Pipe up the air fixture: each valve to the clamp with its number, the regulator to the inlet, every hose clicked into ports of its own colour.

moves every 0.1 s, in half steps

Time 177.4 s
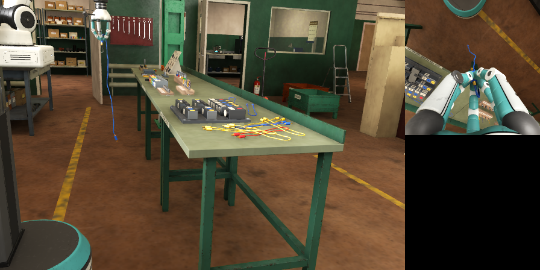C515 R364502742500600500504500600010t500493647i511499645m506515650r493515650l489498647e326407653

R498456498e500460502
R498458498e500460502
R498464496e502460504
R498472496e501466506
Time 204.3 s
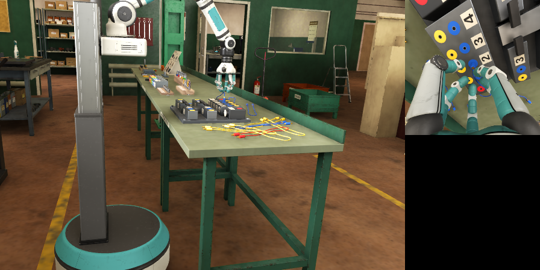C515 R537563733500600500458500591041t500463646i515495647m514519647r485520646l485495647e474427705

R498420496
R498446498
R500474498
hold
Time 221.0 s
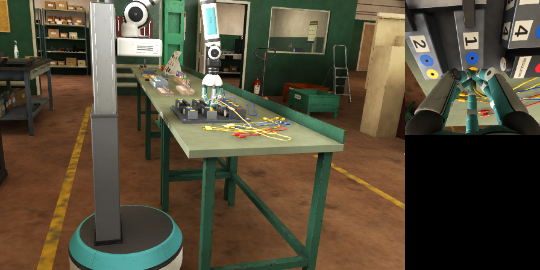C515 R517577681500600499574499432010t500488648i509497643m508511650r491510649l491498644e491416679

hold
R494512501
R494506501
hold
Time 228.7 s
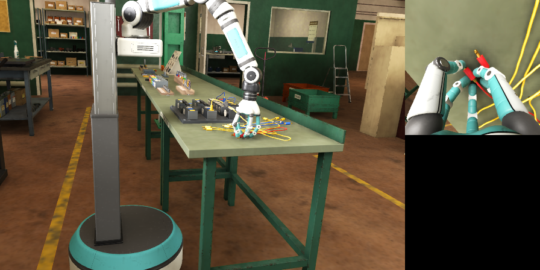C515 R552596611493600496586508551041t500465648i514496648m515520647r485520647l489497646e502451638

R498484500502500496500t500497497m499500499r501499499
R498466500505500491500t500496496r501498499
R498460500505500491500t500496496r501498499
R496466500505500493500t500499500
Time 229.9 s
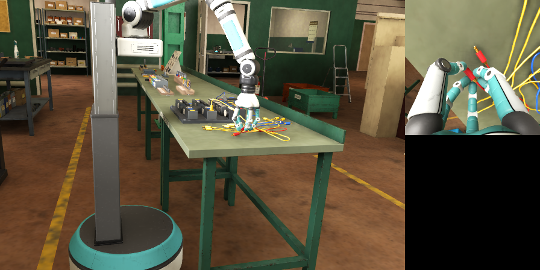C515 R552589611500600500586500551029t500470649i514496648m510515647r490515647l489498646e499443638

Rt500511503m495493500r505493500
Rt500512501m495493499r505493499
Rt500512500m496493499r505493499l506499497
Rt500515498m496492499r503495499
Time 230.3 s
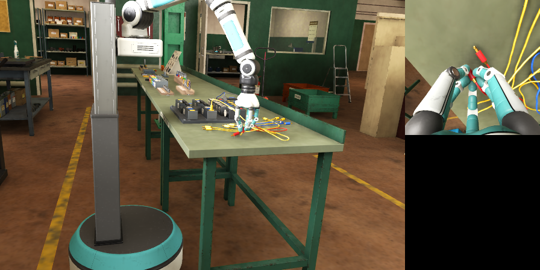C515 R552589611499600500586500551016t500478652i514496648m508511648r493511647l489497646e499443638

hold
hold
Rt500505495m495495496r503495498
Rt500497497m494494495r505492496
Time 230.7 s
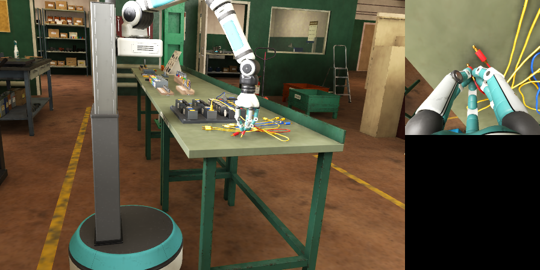C515 R552589611499600500586500551010t500486650i512495648m508510649r493509648l490496645e499443638

Rt500493498i496501499r506490495l503502498
Rt500498496r508488493
Rt500505497m495496497r509488492l503504498
Rt500508498i496503498m496496497r510488491
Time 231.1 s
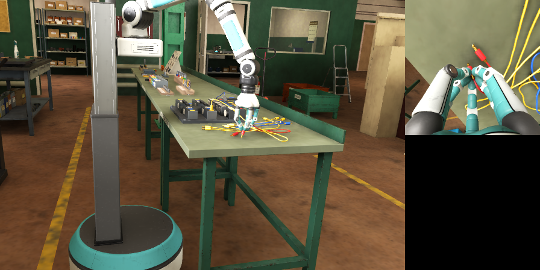C515 R552589611500600500586500551007t500484647i513493649m507508648r495506647l491494645e499443638

hold
Rt500505500r500500499
R498478502m495496496
R498450502t500507498m495495496r500500498
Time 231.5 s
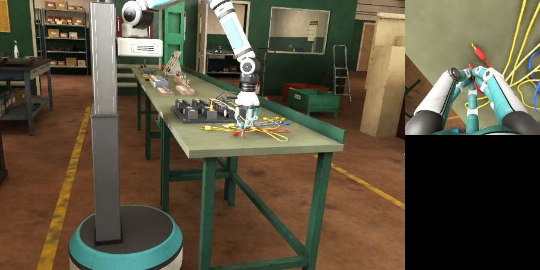C515 R552586611499600500586501551007t500487648i513495649m506509648r494509648l491497645e498442638

R499416508500506498500t500510496i496501498r501498498
R500390518500514498500t500512495i496500499r502497498
R501386546500530500500t500512494i496499499r504495498
R503402579500548502500
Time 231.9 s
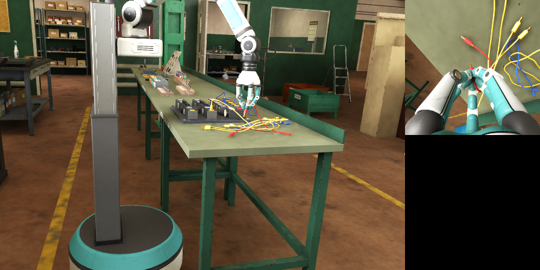C515 R553564618500600500593500536007t500490648i512495649m506511648r494509648l491499644e492426644

R504432603502560502500t500500499r502496499
R505462615502566500500t500500498r503494497
R507480620500568500500t500500497i496500499r504491495
R507488618500568500500t500503495i496501498m496494496r505491494
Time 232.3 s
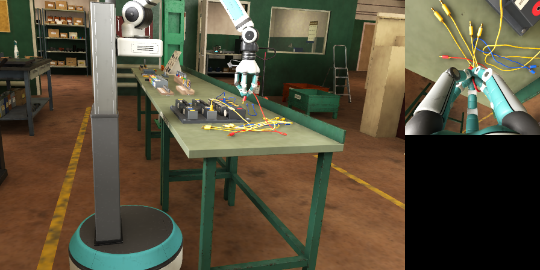C515 R555556643500600499599500488006t500487647i512493649m505509648r494508648l491497645e489417657

R505490619502568500500t500506495i496502498m495495496r506491493
R504490623502568500500t500504499i496503498r505493495
R508492628500564498500
R507494630500558498500t500502503r500500501
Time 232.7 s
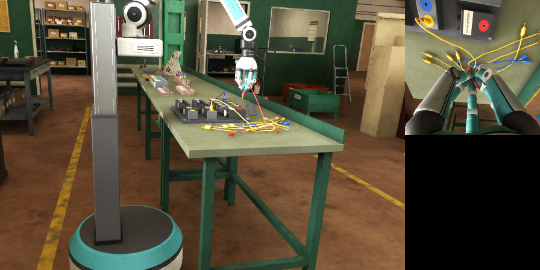C515 R556554670500600499582499442003t500489646i511494649m505509647r495507647l491496644e489415671

R505512617502540500500i496501499
R505536601502520500500t500503502r501499500
R502548567502508500500t500503500m496495496
R501544528t500504498i496500498
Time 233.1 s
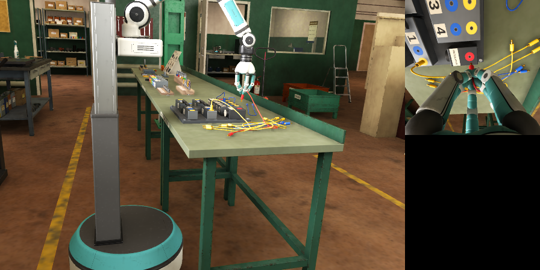C515 R557562689499600499572500431005t500490649i510495649m504509647r493508649l490498645e493419682

R500528504t500502497
R498510498t500501497
hold
Rt500501499
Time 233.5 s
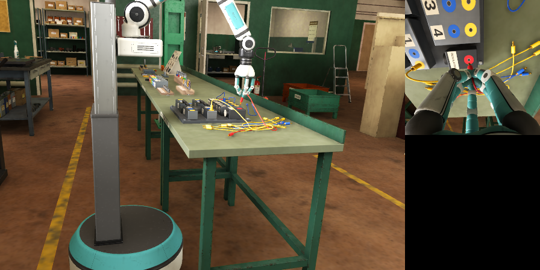C515 R557565690500600500573500431006t500488647i509494648m504508646r492509649l491497645e495422683

hold
hold
hold
hold
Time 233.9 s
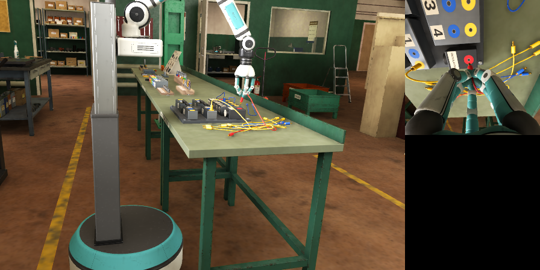C515 R558565690500600500572500431006t500488648i509494648m504508646r492509649l491497645e495422683

R498498496
hold
hold
R498498498
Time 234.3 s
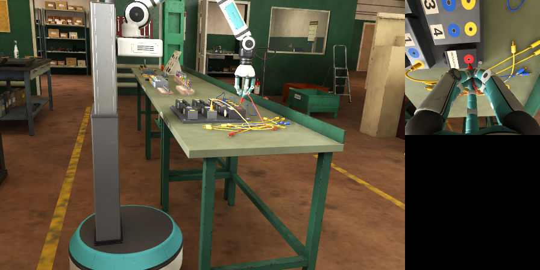C515 R558565689500600500572500431006t500488648i509494648m504508646r492509649l491497645e495422682

hold
hold
Ri496500498
hold
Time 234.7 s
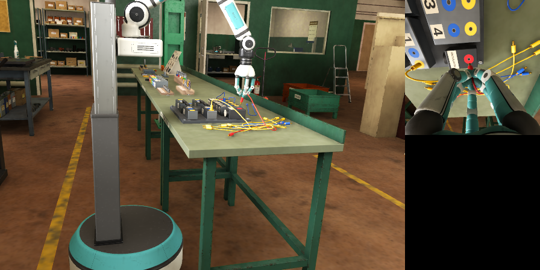C515 R558565689500600500572500431006t500488648i509494648m504508646r492509649l491497645e495422682

R496502502
R493510509
R491516511
R494518503
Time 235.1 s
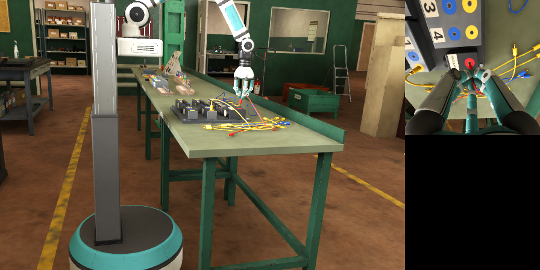C515 R556568691500600500572500431006t500488648i509494648m504508646r492509649l491497645e496423683

R498516496i496500499
R499512492
R499508492
R499508494i496500498
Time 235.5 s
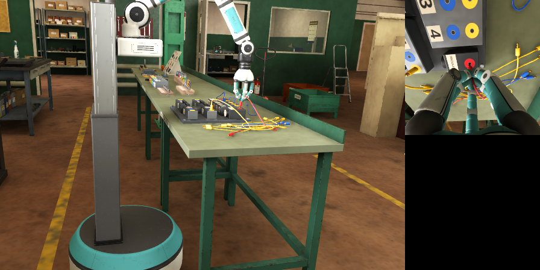C515 R557570690500600500573500431006t500488648i509494649m504508646r492509649l491497645e497425683

R498506496t500502499
R496508496
R496508498
R492506501
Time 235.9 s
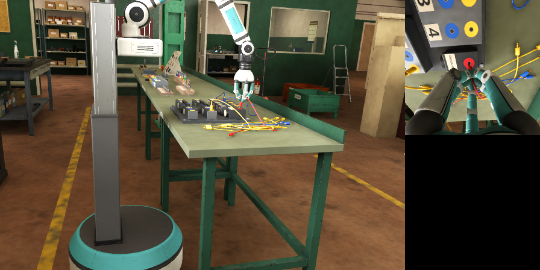C515 R557571689500600500572500431005t500489647i509495649m504507646r492509649l491497644e498425683

R489506505
R487506507
R487508505
R487510505t500502499
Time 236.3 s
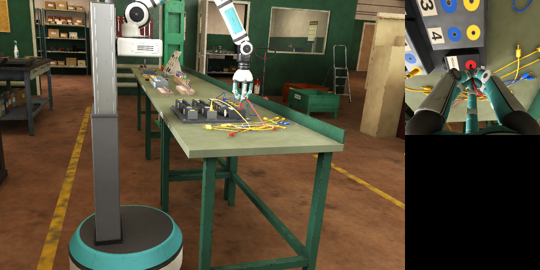C515 R555571691500600500572500431005t500489647i509494648m504507646r492509649l491497644e497425683

R490512503t500503498
R492514501t500501499
R494516499t500502499
hold
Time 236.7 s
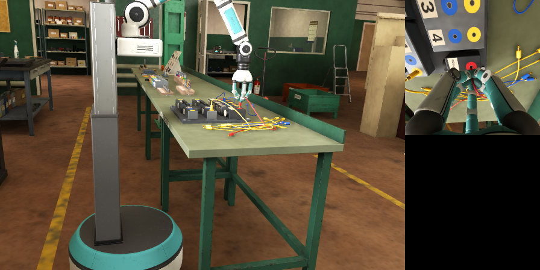C515 R555571692500600500572500431005t500489647i509495648m505508646r492509649l491497644e497425684

Rt500503499
R492516497
Rt500504499
R492508497
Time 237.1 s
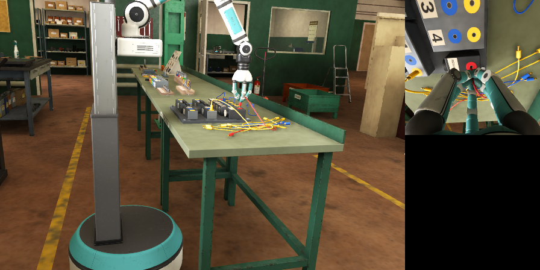C515 R555571692500600500572500431005t500490647i509495648m505508646r492509649l491497644e497425684

R492496497
R496482496t500500499r503497497
R503468492
R507462491t500501499
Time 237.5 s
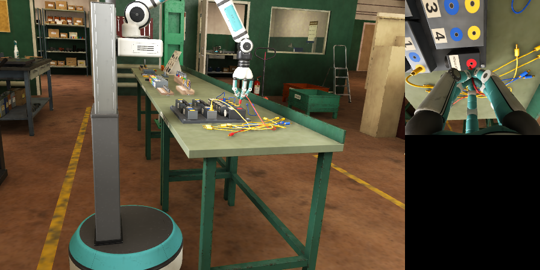C515 R555567691500600500572500431006t500489647i509494649m505508646r492509649l491497645e496422683

R507468491
R507476493
hold
hold
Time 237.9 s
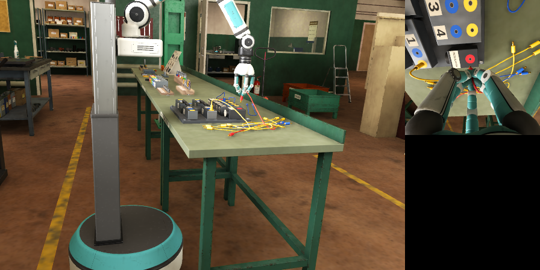C515 R557563690500600500572500431006t500489647i509494649m505508646r492509649l491497645e494420682

hold
hold
Rt500502499
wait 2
R495496507
R492494515t500503498
R495496511t500505498
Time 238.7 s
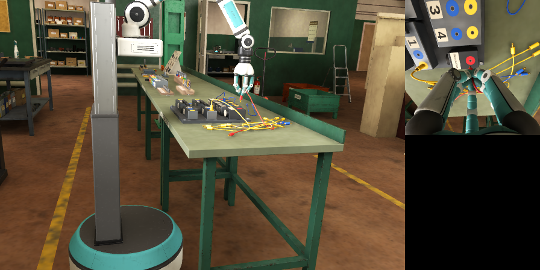C515 R556563691500600500572500431006t500489647i509494649m505508646r492509649l491497645e493420683

R498498504
Rt500506498
hold
hold
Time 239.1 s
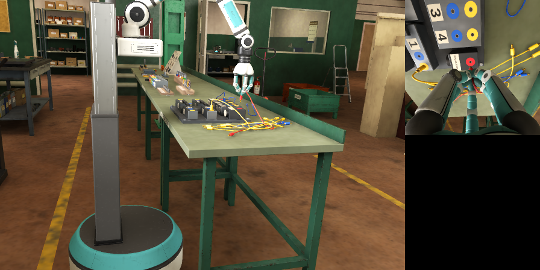C515 R556563692500600500572500431005t500490647i510495649m504508646r492510649l491497645e493420684

R497512506t500500499
R497526512
R497528508
R498520498500502498500
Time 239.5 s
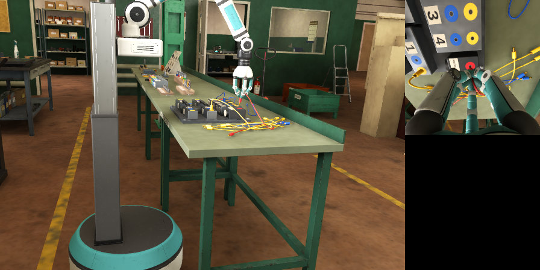C515 R556567694499600500573500431006t500489647i509494649m504508646r492510649l491497645e496423685

R499514492
R497510492
R499508492
R499506494
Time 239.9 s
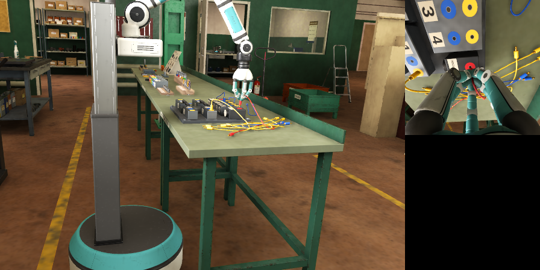C515 R556570693500600500572500431006t500488647i509494649m504508646r492509649l491497645e497424684

R498506496
R498504498
R496502500
R492500499
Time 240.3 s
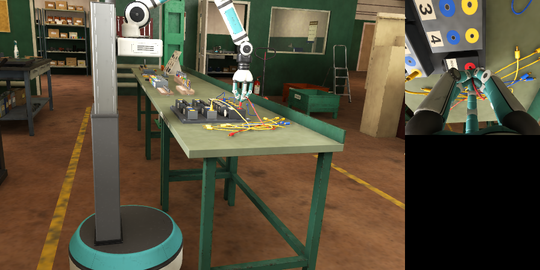C515 R556571692500600500572500431006t500488647i509494649m504508646r492509649l491497645e497425684

R490502499
R490502499
R492506499
R496508498
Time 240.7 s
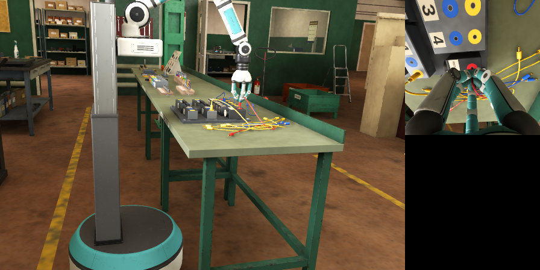C515 R554572692501600500572499431006t500488647i509494648m504507646r492509648l491496645e497425684

R496508498
hold
Rt500502499
hold
R496506498
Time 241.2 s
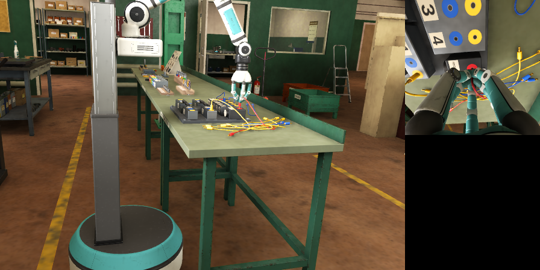C515 R554572692501600500572499431006t500489647i509494648m504507645r492509648l491496645e497425685

R496512498t500503499
R496518498t500504499
R496522498t500505499
R496522498t500505498
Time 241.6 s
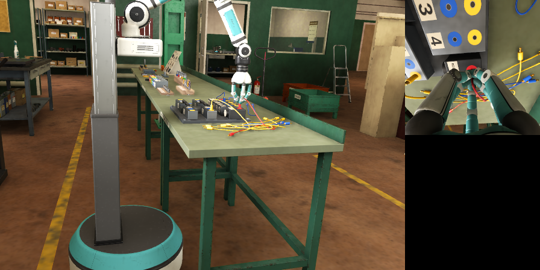C515 R555574693501600500572499431005t500490647i509494648m504507645r492509648l491497644e498426685

R496524496
R494526495
R494526495
Rt500500499
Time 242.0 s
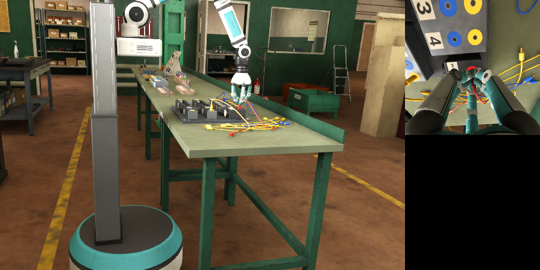C515 R554575692501600500572499431005t500490647i510495649m504508645r491510649l491497644e499427685

R496512498
R496504498
Rt500501500
hold
R494504499r504497498
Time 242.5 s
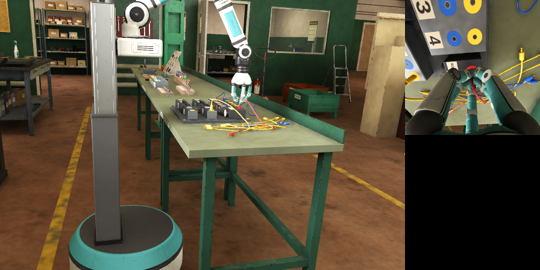C515 R555575692501600500572500431006t500489647i511494649m504508645r491510649l490497645e499427685

hold
Rt500492499i508499500m505507500r495509500l490497500
Rt500486498m506508500
Rt500486498i511499501m506508500r495509500
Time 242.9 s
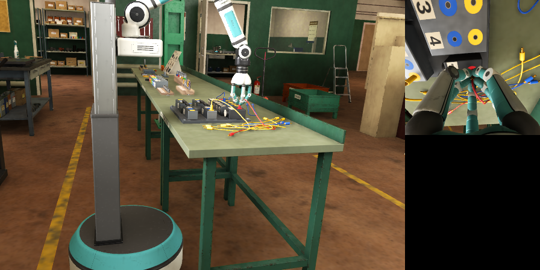C515 R554576692500600500572500431016t500483646i514494649m506511645r489514648l485495644e499427685

R498500498t500481500i504501498m506508500r496506499l494498500
Rt500485501i499501497m507509500r498503498l500500501
Ri496501498m505505501l502501502
Rt500496501l504501502
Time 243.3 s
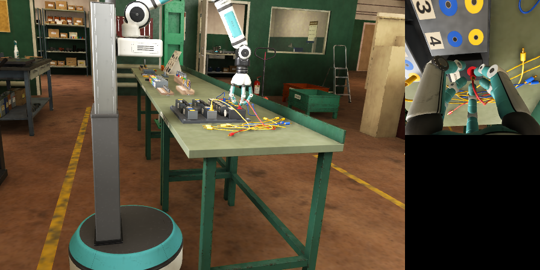C515 R554576692500600500572500431039t500465646i517495647m513520645r486519647l481494645e499427685

Rm501499501
Rm500499501
hold
hold
